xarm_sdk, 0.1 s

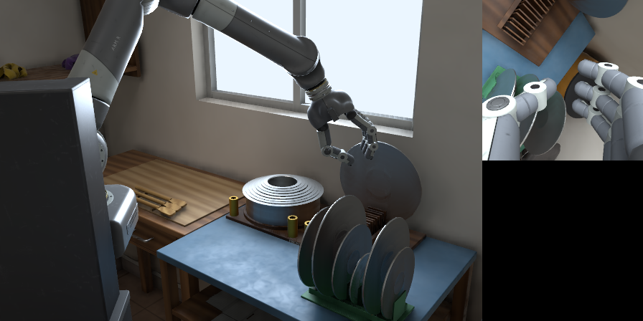R 293 -627 314, 0 -50 -87, -2 -87 50, 24, tips 0 -21 176, 30 28 177, 0 27 176, -30 26 176. Base. Camera -867 -351 721, 94 1 -34, -1 -100 -4
arm.set_servo_cartesian([293.2, -627.0, 314.0, 150.1, -0.6, -1.1])
arm.set_gripper_position(133)
arm.move_thumb(0.0, -20.5, 175.9)
arm.move_index(30.3, 27.6, 176.9)
arm.move_middle(0.0, 26.6, 176.3)
arm.move_ring(-30.3, 25.9, 176.5)
base.move(0.0, 0.0, 0.0)

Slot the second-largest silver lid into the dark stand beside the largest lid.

arm.set_servo_cartesian([263.1, -608.0, 307.9, 150.3, -0.1, -10.6])
arm.set_gripper_position(136)
arm.move_thumb(0.0, -21.1, 176.0)
arm.move_index(30.3, 28.2, 177.2)
arm.move_middle(0.0, 26.7, 176.3)
arm.move_ring(-30.3, 26.2, 176.4)
